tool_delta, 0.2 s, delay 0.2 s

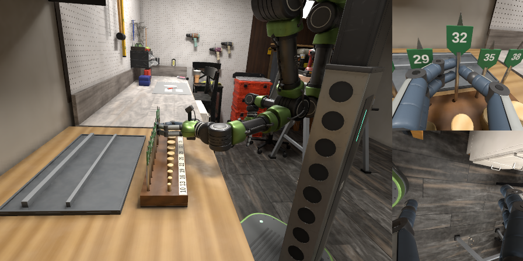R 320 486 1302, -23 93 30, -30 -36 88, 126, tips 0 -75 146, 12 74 147, -12 74 147. L -118 268 765, -99 6 16, 16 1 99, 2, tips 0 10 145, 12 -10 146, -12 -9 146. Base. Camera 1177, 2 34 94, 100 -6 0

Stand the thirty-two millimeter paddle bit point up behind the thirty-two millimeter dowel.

R500500500500500500500i500500500m500500500 L498500502503498501498t500491496i500509496m500508496 B500500500
